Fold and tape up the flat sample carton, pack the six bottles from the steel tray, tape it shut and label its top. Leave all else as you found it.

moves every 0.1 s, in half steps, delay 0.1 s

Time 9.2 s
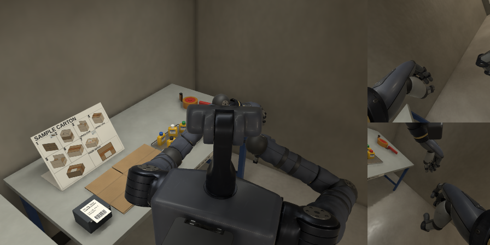C533 R570697494512596525540472587029t516517607i516578608m506544574r490540566l478539559e624688430 L578689537542590513414544474010t515465624i521440625m504441625r488440622l472438609e482696484

B539500503
B545500504
B551500504
B557500504
B561500504
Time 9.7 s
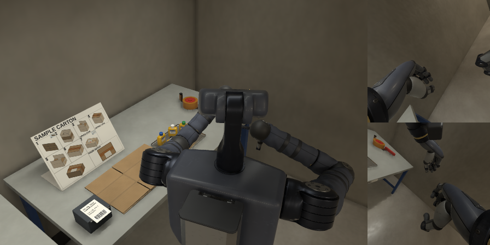C533 R577697516511596525540472588029t516517607i516578608m506544574r490540566l478539559e631688452 L584689559542590513414544473010t515465624i521440625m504441625r488440622l472438609e489696504

B565500505
B568500505
B570500505
B571500505
B571501506
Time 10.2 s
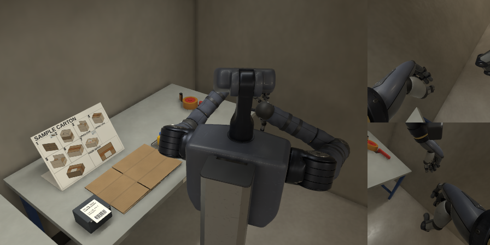C533 R588697551511596525538472588029t516517607i516578608m506544574r490540566l478539559e642688486 L594689594541590514415544472010t515465624i521440625m504441625r488440622l472438609e499696536

B570501506
B569500504
B567500502
B563500504
B559500505
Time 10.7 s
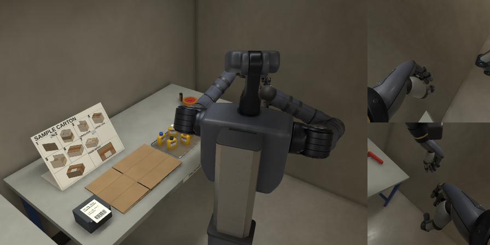C533 R598697587510596525537473589029t516517607i516578608m506544574r490540566l478539559e653688523 L603690630541590515415544470010t515465624i521440625m504441625r488440622l472438609e509696571

B555500504
B550500504
B543500504
B536500503
R499498494 B530500502
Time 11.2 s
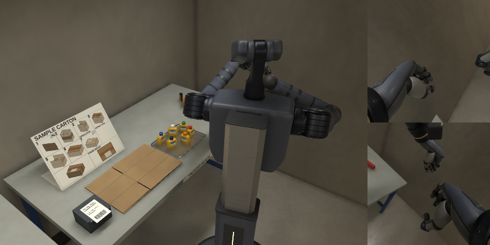C533 R604697614510596525535473589029t516517607i516578608m506544574r490540566l478539559e661688552 L609690657541590515416543469010t515465624i521440625m504441625r488440622l472438609e516696597

B523500501
B514500501
B506500501
B501500503
B499500508
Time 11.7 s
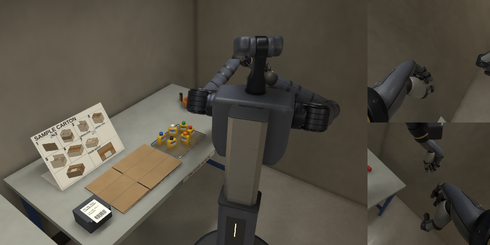C533 R606697622510596525535473590029t516517607i516578608m506544574r490540566l478539559e664688562 L611690665541590515416543468010t515465624i521440625m504441625r488440622l472438609e519696607

B497500516
B496500524
R497500503 L497500503 B495500532
B494500539
L496498499 B493500546
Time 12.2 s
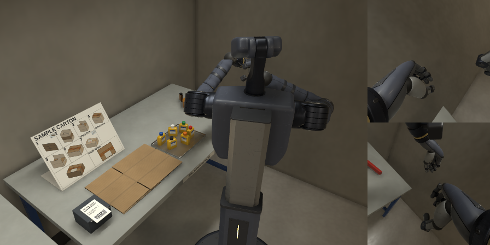C533 R595697623508596526527473592029t516517607i516578608m506544574r490540566l478539559e659688568 L597690667539590519419543461010t515465624i521440625m504441625r488440622l472438609e511696602

B493500552
B492500558
R498500500 B491500563
L498500499 B490500569
B489500573
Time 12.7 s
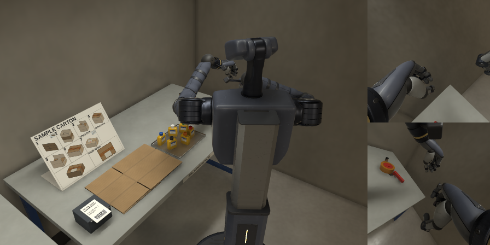C533 R568697624502596527507473596029t516517607i516578608m506544574r490540566l478539559e642688582 L560690667535590526429544445010t515465624i521440625m504441625r488440622l472438609e491696586

B489499577
B488499580
R500500498 L500498500500498500500 B488499583
B488499584
B488499585
